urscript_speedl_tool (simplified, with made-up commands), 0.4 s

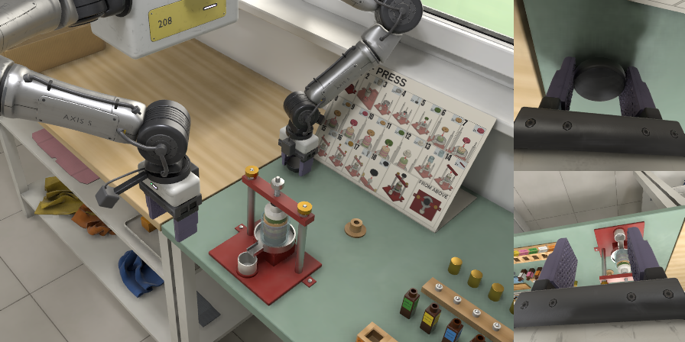R -124 668 700, 0 100 0, -68 0 73, 60. L 126 974 1241, 0 100 0, 68 0 -73, 52. Base. Camera 994, 1 63 78, 100 -2 0

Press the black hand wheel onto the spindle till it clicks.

right: speedl(in_tool([0.000, 0.000, 0.000, 0.00, 0.00, 0.00]), a=5)
right: rq_move(91)
left: speedl(in_tool([-0.025, 0.019, -0.058, 0.00, 0.00, -0.05]), a=5)
left: rq_move(140)
set_base([0.000, 0.000, 0.000])
